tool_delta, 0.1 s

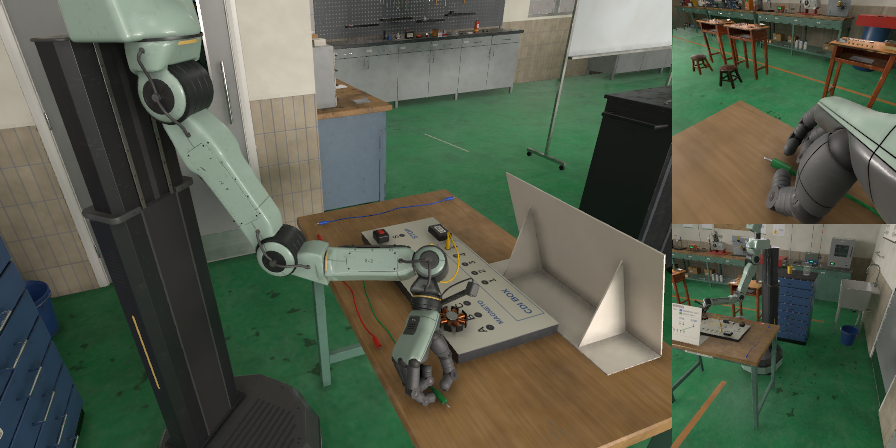R 169 693 553, 33 84 -43, -79 -1 -62, 11, tips 22 35 129, 23 78 130, 8 52 90, -14 48 79. Base. Camera 700, -2 48 88, 100 5 0

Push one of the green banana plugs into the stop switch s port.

R497500507500500500499t500499500i500500500m500500499r500500500 B500500500
